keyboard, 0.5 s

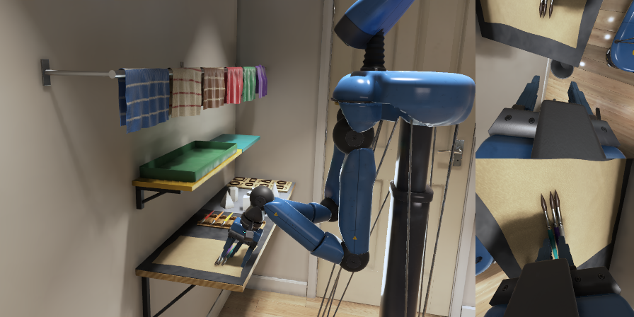R -17 683 1465, -48 86 14, -83 -50 23, 17. L -1 605 1251, -36 93 9, 90 37 -23, 59. Base. Camera 1468, 0 22 98, 100 -2 0

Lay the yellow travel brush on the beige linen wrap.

R> d15 r27 w15 k1 l5 z7
